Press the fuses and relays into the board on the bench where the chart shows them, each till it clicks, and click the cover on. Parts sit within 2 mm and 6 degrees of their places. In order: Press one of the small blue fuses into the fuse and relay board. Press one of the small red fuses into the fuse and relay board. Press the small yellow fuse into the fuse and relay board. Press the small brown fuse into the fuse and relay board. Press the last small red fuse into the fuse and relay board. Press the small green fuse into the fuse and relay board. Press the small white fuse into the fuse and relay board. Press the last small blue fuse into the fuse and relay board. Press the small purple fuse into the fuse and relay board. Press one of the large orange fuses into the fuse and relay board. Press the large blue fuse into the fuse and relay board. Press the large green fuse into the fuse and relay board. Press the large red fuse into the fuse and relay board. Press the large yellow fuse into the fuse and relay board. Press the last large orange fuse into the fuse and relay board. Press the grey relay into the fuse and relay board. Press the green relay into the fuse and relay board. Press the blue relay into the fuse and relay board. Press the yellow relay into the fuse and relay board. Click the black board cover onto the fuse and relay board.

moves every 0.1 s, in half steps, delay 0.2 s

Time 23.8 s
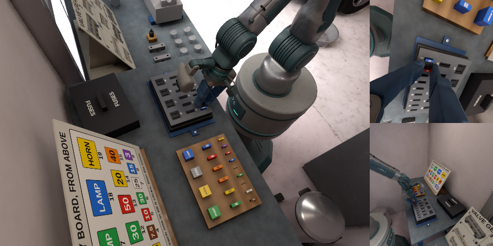C561 R520653350475596489411473464017e600532396

hold
hold
R504504503500500500510
R504498503500500500504
R504496503
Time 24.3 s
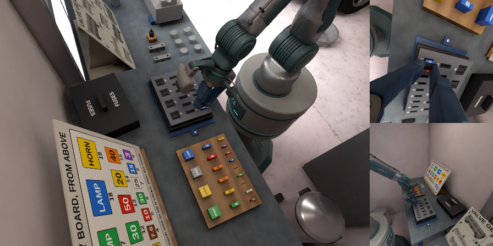C561 R520653350475596489411473464017e599532395

R504494503
R504486503
R504478503500500498500
R509478504
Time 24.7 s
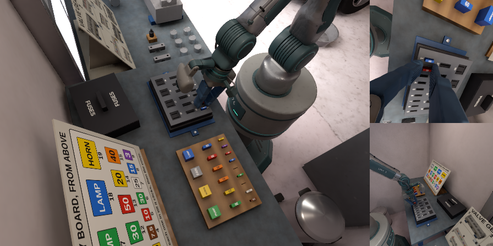C561 R520652350475596489411473463022e600532396

R515486507500500500500
R515496507
R511504504
R506508501
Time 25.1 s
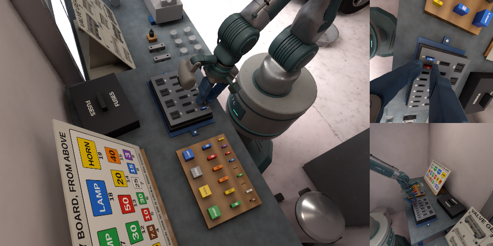C561 R522649351475596489411473463022e604532398

R502512500
R502514502
R504514503
hold
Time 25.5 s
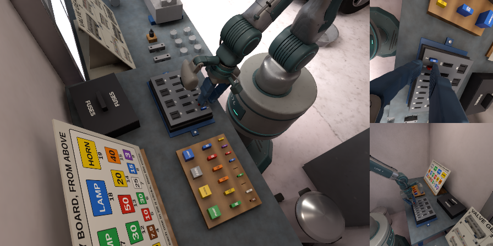C561 R523651351475596489411473463022e603532398

hold
R502502502
R504490499
R509482483
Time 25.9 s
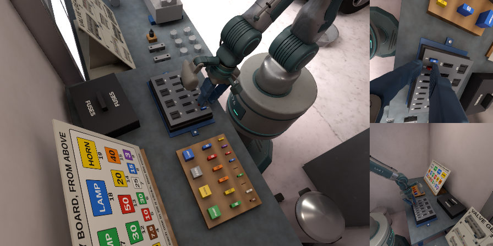C561 R523651351475596489411472464022e603532398

R517478465
R525486444
R529494430
R533498423
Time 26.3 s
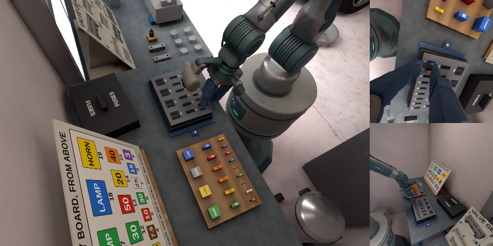C561 R525648346475596489411473463021e604532398

R534498419
R532504427
R526510436
R521516453
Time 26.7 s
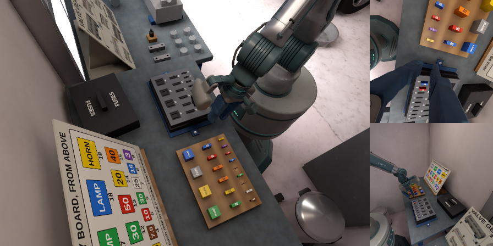C561 R532648329475596490411473463022e600532392

R514520468
R509520485
R505518495
R502514500
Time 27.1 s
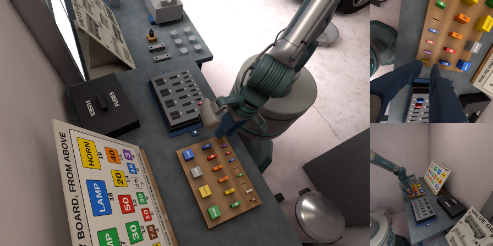C561 R536652320476596490411473463022e597533387

R502508502
R502504502
R502502502
hold
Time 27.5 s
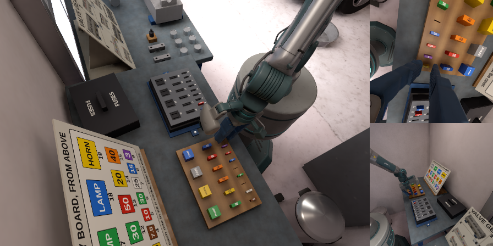C561 R536655319476596489411473463022e596533385

hold
hold
R502502502
R502508502
R502514502
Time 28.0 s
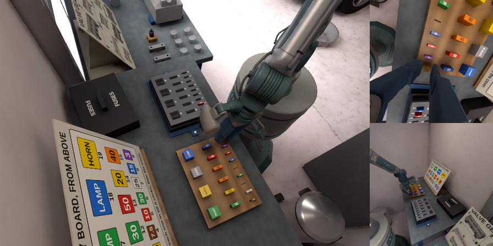C561 R536656319476596489411473463022e595533385

R502512502
R504508503
R504506503
hold
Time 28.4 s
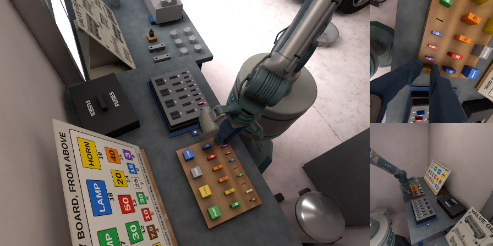C561 R536659319476596489411474464022e594534383

R502500502
R502498502500500500492
hold
hold
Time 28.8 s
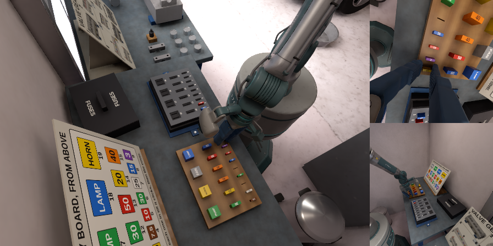C561 R536660319476596489411473463022e594534383

R502498502
R502498502498500502495
hold
R502498502500500500500
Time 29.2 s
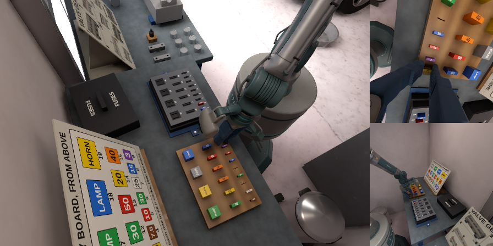C561 R536660319475596489411473463018e594534383

hold
hold
R502488502
R502476502
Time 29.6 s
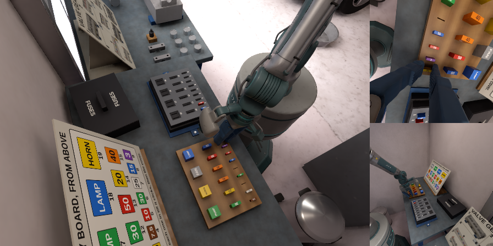C561 R536660320475596489411473463018e594534383

R502460502
R499450508
R489448524
R480450543
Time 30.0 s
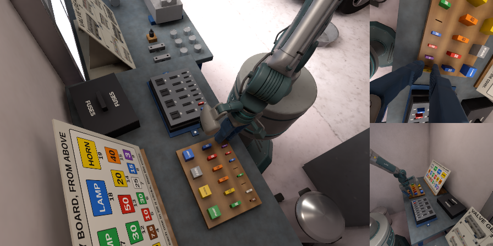C561 R536654320475596489411473463018e597533387

R469466565
R462484580
R459494588
R459496586
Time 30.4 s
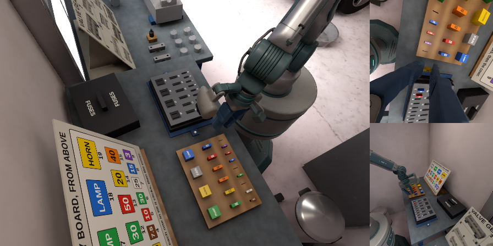C561 R530646332476596488411473463018e602532396

R463498578
R469500567
R476504552
R482508539
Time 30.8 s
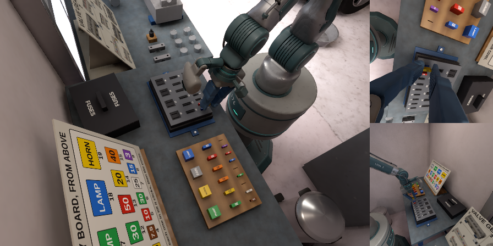C561 R521645349476596488411473463018e605532399

R489512526
R495514515
R499512506
R502508502
